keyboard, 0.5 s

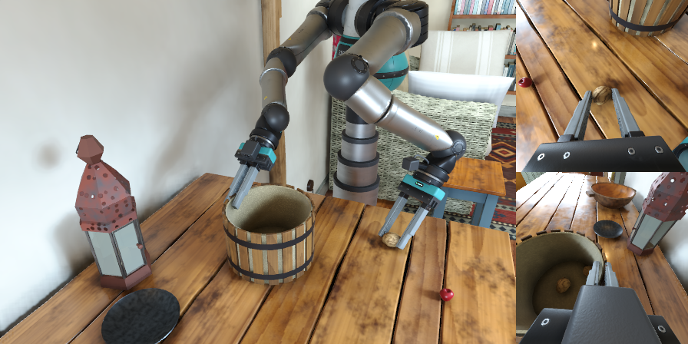R -78 429 663, -44 54 -71, -85 0 53, 10. L 267 526 638, -53 78 -34, -53 0 85, 37. Camera 543, -3 48 88, 100 6 0

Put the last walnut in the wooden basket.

R> x3 L> r8 x6
